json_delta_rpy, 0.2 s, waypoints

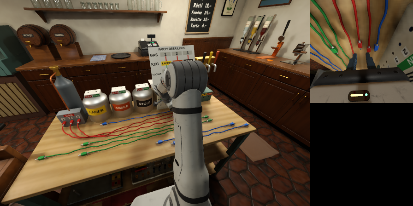R 576 -164 869, 2 -50 -86, 100 4 0, 27. Base. Camera 8 129 1396, 78 -20 -60, -24 -97 0

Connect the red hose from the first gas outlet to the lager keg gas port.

{"arm": {"position": {"x": -0.1, "y": -1.0, "z": -4.2}, "rotation": {"roll": 0.0, "pitch": 0.0, "yaw": 0.1}, "grip": 0.25}, "base": {"forward": 0.1, "left": 0.0, "turn_left": 0.0}}
